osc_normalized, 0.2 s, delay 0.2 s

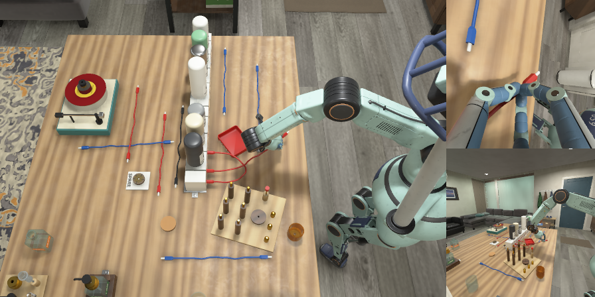R 439 202 84, 4 -67 -74, -84 -42 33, 0, tips 0 -7 145, 4 3 142, -7 5 146. Base. Camera -39 936 1469, 37 -34 -87, -68 -74 0

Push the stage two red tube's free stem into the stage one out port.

[0.059, 0.061, 0.005, 0.000, 0.001, 0.242, 1.00, 0.000, 0.000, 0.000, 0.000, 0.000, 0.000, 0.000, 0.000, 0.000, 0.000, 0.000, 0.000]
